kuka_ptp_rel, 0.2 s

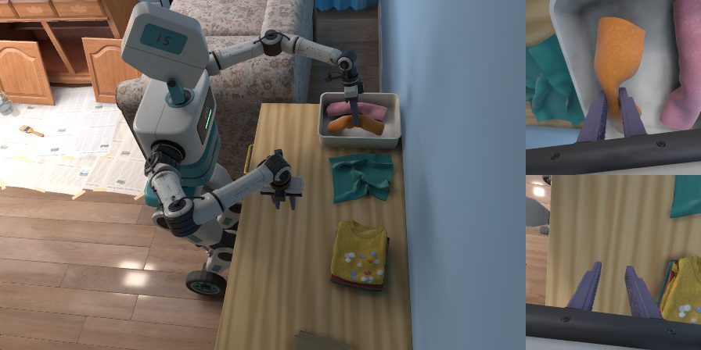R joints 128 54 -121 104 -63 80 -47, 441 -251 192, 0 14 -99, 100 0 0, 40. L joints 95 29 -104 49 -68 70 -163, 663 236 97, 17 -25 -95, 0 97 -25, 20. Torso joints 304. Base. Camera 635 -1082 1493, -18 58 -79, 98 14 -11

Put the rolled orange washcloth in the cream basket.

L: PTP_REL {A1 -0.26, A2 0.05, A3 0.12, A4 -0.18, A5 0.15, A6 -0.03, A7 -0.20}
L: GRIP(19.0)
